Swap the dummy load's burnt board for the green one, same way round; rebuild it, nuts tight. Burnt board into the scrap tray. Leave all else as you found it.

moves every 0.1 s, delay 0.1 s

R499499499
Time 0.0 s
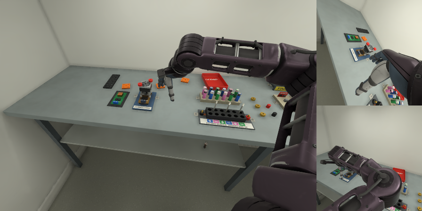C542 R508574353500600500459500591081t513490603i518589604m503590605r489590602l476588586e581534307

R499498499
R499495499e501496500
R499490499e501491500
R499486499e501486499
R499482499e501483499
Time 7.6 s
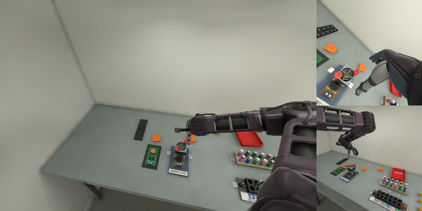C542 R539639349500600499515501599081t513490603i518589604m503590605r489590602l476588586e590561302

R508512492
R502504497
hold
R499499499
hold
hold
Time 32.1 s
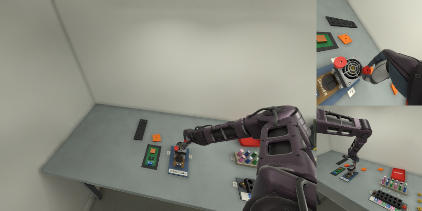C542 R539663356501600500466500594010t512524604i513555606m505536556r492534550l482534545e583570307

R498498499500444501500
R497498499500444501500e484504511
R497498499500443500500e483518508
R500499498499443499500t502508498i501493498r500501499
R500499497499443499500t501504499i500496499
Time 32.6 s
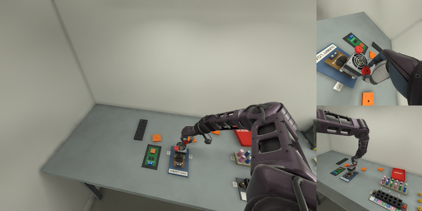C542 R539663357500600501401500517011t512522604i513553606m505537555r492535549l482534545e577570311

R500499497499444499500t499499500i500499500r500499500
R500499497499469500500t498497500i500501500r500499501
R500498498499513500500t499495500i501503499
R501498498500545500500t499494500i500507499m500500502r500500501l500500501
R501498497500556500500t500496500i500507499r500499502
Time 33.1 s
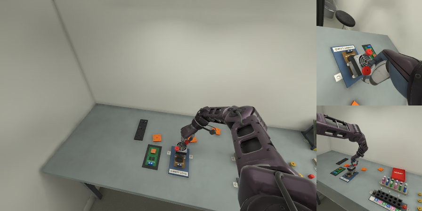C542 R540663357501600500402501478015t512519604i513556605m505537555r492534550l482534545e566578315

R500498498500558501500t500499500m500500505r500499503
R498498499501558501500i500501500m500500505r500499503l500500501
R497498499500557500500t501501500l500500501
R498498500500557501500m500499503r500500502l500500501e503489500
R500499500501558500500l500500501e503504497
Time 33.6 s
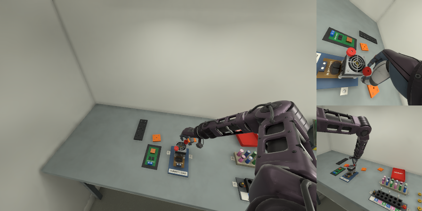C542 R539663357500600500432500574020t512517604i513562605m505537561r492533553l482534546e581567309

R502500498500557499500l500500501e504516494
R502500497500557499500r500500501l500500501
R501500499500557499500l501499503
R499500500500557499500
R498500500500557499500r500501501e467511517
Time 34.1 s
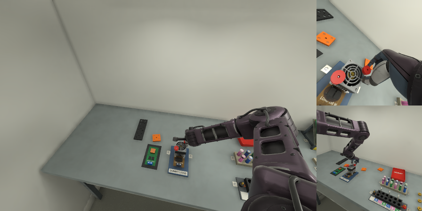C542 R540663356499600499531501595019t513517604i513561605m505536562r492533555l482533549e579572310

R499500500500557499500e462507519
R499499501500556499500e458501520
R499499500500557499500t500505500i500496500e454496520
R499498501500557499500e452493518
R498498501501545499500e462495512
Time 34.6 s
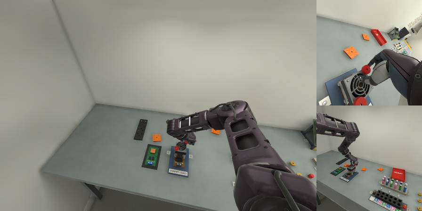C542 R540663355499600499598501522017t513519604i513560605m505536562r492534556l483533550e560575319

R498498502501523499500t500504500i500496500
Rt500503500
Rt500504500i500501500
Rt500502500i500499500
Rt500504499i500497499m500500498r500500498l500500499
